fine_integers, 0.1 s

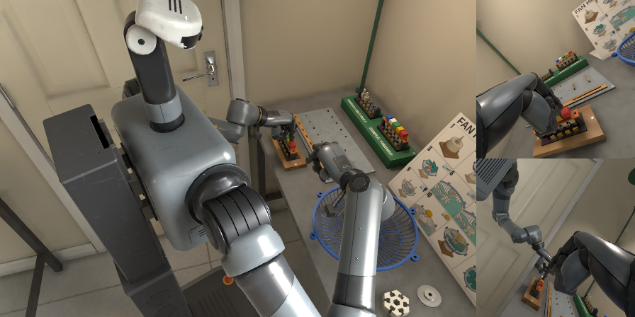R 384 -57 216, 4 72 -69, 13 68 72, 0, tips 23 44 81, 24 48 124, 6 44 75, -13 40 67. L 472 152 96, 31 -12 -94, -94 13 -32, 0, tips 24 -44 80, 24 -48 124, 6 -44 75, -13 -40 67. Base. Camera -68 -530 897, 31 62 -72, 86 -51 -7
38449,-5656,21638,-2175,-28683,-12246,0,2336,4350,8087,2351,4753,12396,560,4381,7519,-1311,4034,6693,47168,15168,9633,-19245,22387,-4376,0,2404,-4413,8049,2356,-4806,12415,560,-4378,7496,-1306,-3979,6709,0,0,0

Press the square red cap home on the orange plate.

38439,-5640,21648,-2175,-28684,-12245,0,2340,4405,8084,2332,4719,12407,560,4360,7513,-1298,4036,6684,47094,15110,8622,-19243,22386,-4379,0,2402,-4436,8042,2382,-4712,12406,560,-4376,7485,-1295,-3915,6750,0,0,0
